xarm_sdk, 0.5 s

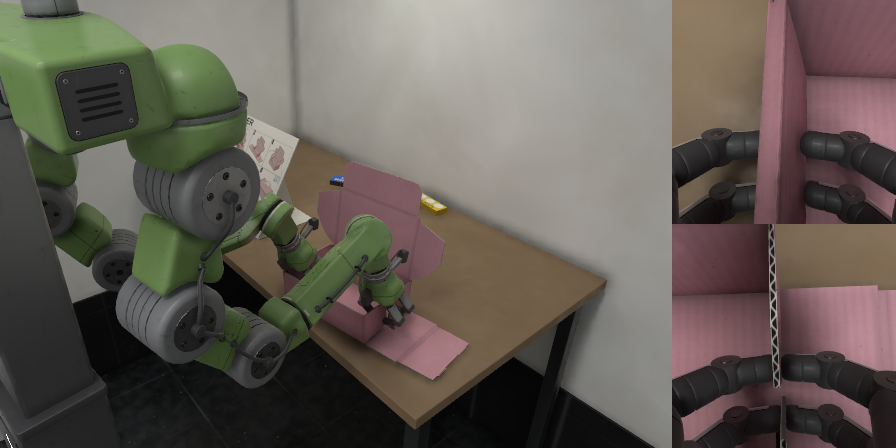R 513 -171 809, 34 1 -94, 4 -100 0, 0, tips 18 -9 130, 18 4 130, -18 6 130, -18 -8 130. L 502 62 804, 48 5 -88, 6 -100 -2, 15, tips 19 16 129, 18 -15 128, -18 -15 129, -18 20 131. Base. Camera -217 -720 1541, 63 61 -49, 70 -72 0
right.set_servo_cartesian([512.5, -171.2, 808.6, -179.9, -20.0, 2.0])
right.set_gripper_position(0)
right.move_thumb(18.3, -9.4, 129.9)
right.move_index(18.4, 4.4, 130.1)
right.move_middle(-18.4, 6.4, 130.4)
right.move_ring(-18.4, -7.9, 130.4)
left.set_servo_cartesian([502.4, 61.8, 803.9, -178.8, -28.8, 2.9])
left.set_gripper_position(103)
left.move_thumb(18.5, 16.1, 129.3)
left.move_index(18.4, -15.2, 128.3)
left.move_middle(-18.4, -15.0, 129.2)
left.move_ring(-18.4, 20.1, 131.2)
base.move(0.0, 0.0, 0.0)

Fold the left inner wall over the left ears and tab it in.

right.set_servo_cartesian([511.8, -171.1, 799.3, -179.8, -19.9, 2.1])
right.move_thumb(18.4, 3.8, 119.6)
right.move_index(18.4, -15.9, 114.5)
right.move_middle(-18.4, -15.4, 112.9)
right.move_ring(-18.4, 14.8, 113.0)
left.set_servo_cartesian([502.2, 62.8, 804.2, -178.3, -28.1, 2.6])
left.set_gripper_position(3)
left.move_thumb(18.5, 7.2, 124.4)
left.move_index(18.4, -2.9, 124.7)
left.move_middle(-18.4, 1.2, 117.2)
left.move_ring(-18.4, 2.0, 120.1)
